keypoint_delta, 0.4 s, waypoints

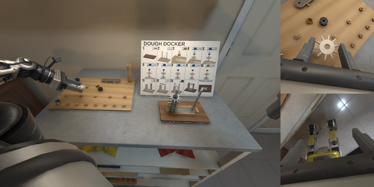R 259 123 74, 0 100 0, 82 0 -57, 110. L -321 329 447, 60 71 36, 51 0 -86, 55. Base. Head 35 40. Camera 411, 0 64 77, 100 0 0

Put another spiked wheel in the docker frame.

R500500500 L641463484499499499510499491 B500500500
